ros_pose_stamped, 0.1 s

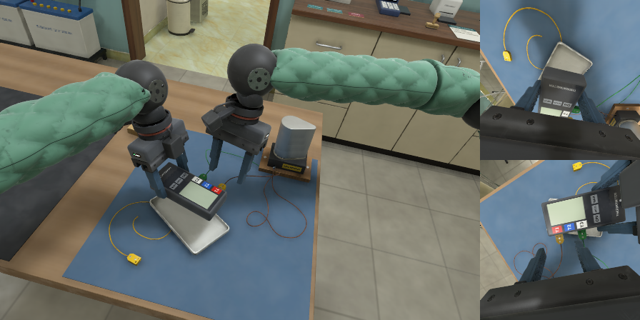R 688 91 138, -16 20 -97, 76 65 1, 55. L 722 199 104, -20 -16 -97, 64 -77 0, 65. Camera 301 266 592, 63 -33 -70, -36 -93 11
right_pose: {position: {x: 0.6882, y: 0.0913, z: 0.1381}, orientation: {x: -0.412, y: -0.902, z: -0.057, w: 0.115}}
right_gripper: {position: 0.0553}
left_pose: {position: {x: 0.7220, y: 0.1987, z: 0.1035}, orientation: {x: 0.933, y: 0.337, z: -0.121, w: 0.044}}
left_gripper: {position: 0.0654}

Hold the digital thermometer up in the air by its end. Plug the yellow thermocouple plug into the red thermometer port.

right_pose: {position: {x: 0.7000, y: 0.0701, z: 0.1693}, orientation: {x: -0.413, y: -0.902, z: -0.057, w: 0.116}}
right_gripper: {position: 0.0644}
left_pose: {position: {x: 0.7230, y: 0.1960, z: 0.0957}, orientation: {x: 0.941, y: 0.313, z: -0.125, w: 0.040}}
left_gripper: {position: 0.0555}
